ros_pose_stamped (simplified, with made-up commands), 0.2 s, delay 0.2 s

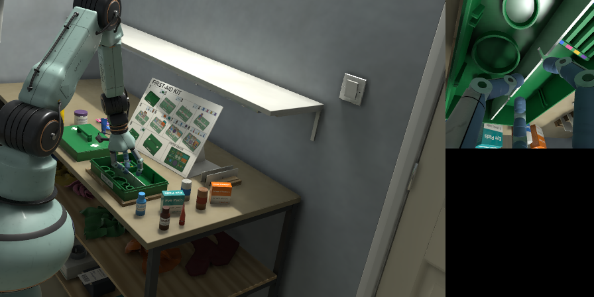R 371 207 50, 19 -10 -98, 98 1 19, 42, tips 0 -3 144, 37 20 148, -37 21 148. Base. Camera -380 -1092 779, 62 69 -38, 77 -63 14
pose: {position: {x: 0.3711, y: 0.2066, z: 0.0505}, orientation: {x: 0.703, y: 0.703, z: 0.031, w: 0.106}}
gripper: {position: 0.0423}
thumb: {thumb_x: 0.0000, thumb_y: -0.0028, thumb_z: 0.1436}
index: {index_x: 0.0371, index_y: 0.0203, index_z: 0.1480}
middle: {middle_x: -0.0366, middle_y: 0.0212, middle_z: 0.1484}
base: {forward: 0.0000, left: 0.0000, turn_left: 0.000}

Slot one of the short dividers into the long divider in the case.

pose: {position: {x: 0.3519, y: 0.1540, z: 0.1096}, orientation: {x: 0.707, y: 0.707, z: -0.019, w: 0.010}}
gripper: {position: 0.0429}
thumb: {thumb_x: 0.0000, thumb_y: -0.0018, thumb_z: 0.1434}
index: {index_x: 0.0371, index_y: 0.0213, index_z: 0.1470}
middle: {middle_x: -0.0371, middle_y: 0.0213, middle_z: 0.1479}
base: {forward: 0.0000, left: -0.0002, turn_left: 0.000}
